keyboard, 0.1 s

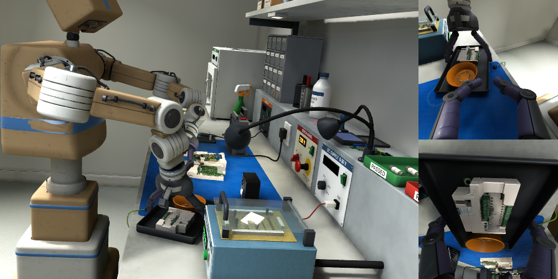R -41 452 950, 12 91 39, -96 0 28, 126, tips 0 -82 142, 0 79 143. L -76 386 1100, -21 53 -82, -97 1 26, 19, tips 0 17 146, 0 -18 147. Camera 469, 2 25 97, 100 -8 0

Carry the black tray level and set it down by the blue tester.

R> a4 s5 e3 L> d3 r11 w10 x1
